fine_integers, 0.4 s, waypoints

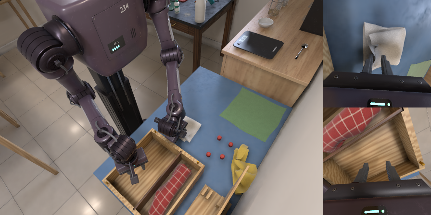R 338 -252 127, 0 0 -100, -41 -91 0, 44. L 347 40 29, 0 46 -89, 0 89 46, 20. Base. Camera 647 -332 901, -45 39 -80, 75 65 -10
33840,-25161,12715,30687,-6641,67,4384,34733,3953,2855,73,-30486,-7465,1996,0,0,0

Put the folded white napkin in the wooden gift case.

33751,-24446,12915,30683,-6640,77,4384,34733,3953,5855,60,-30897,-5265,3197,-69,-49,-2
